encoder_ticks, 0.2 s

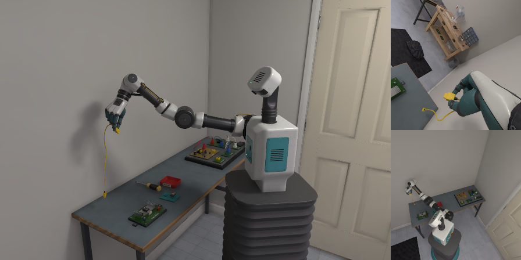R joints 95 5 38 32 -105 -62, 675 -200 473, 21 -9 -97, 37 93 -1, 6, tips 17 32 125, 16 61 126, 7 45 62, -10 43 55, -22 42 51. Torso joints 374. Base. Camera 442 1128 888, -11 -94 -31, -99 11 1
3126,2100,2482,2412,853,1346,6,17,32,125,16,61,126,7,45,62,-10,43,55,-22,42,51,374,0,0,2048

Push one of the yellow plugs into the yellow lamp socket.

3133,2100,2477,2415,853,1332,0,18,49,119,19,44,120,6,44,63,-11,44,55,-22,42,51,374,0,0,2048
